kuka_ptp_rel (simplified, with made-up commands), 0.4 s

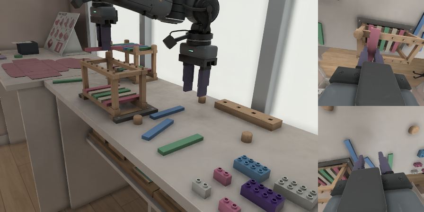R joints -11 -3 -1 95 23 -83 -23, 355 -254 101, 0 0 -100, 0 -100 0, 44. L joints -16 13 -38 116 -4 -96 41, 244 68 186, 0 0 -100, -5 -100 0, 21. Torso joints 697. Base. Camera -133 -715 308, 58 73 -36, 79 -61 2

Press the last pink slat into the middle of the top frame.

R: PTP_REL {A1 6.71, A2 -1.21, A3 16.68, A4 -9.96, A5 -8.90, A6 3.98, A7 -7.42}
L: PTP_REL {A1 6.46, A2 -1.71, A3 -11.16, A4 -7.10, A5 1.86, A6 1.32, A7 10.68}
L: GRIP(0.1)
